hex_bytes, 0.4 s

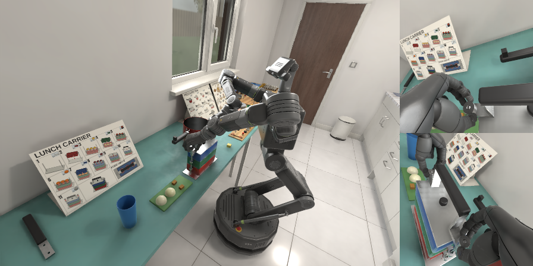R 134 571 964, -2 98 -18, -99 -4 -11, 18, tips 14 30 124, 23 63 124, 6 63 124, -10 40 65, -21 40 59. L 10 574 783, -1 98 18, 99 4 -15, 19, tips 16 -29 124, 24 -62 125, 6 -65 126, -10 -41 65, -21 -40 58. Base. Camera 764, 4 51 86, 100 -9 0

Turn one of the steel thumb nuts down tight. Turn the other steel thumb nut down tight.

8018048007817EEAFAFAB8108547D97FC7D17F18017CC7E48018007E07FB8017E18017F5805773806AE3F5C7FC7C07E67FA81C7F47F981A7F38018017E07FC7FF7E1800800800
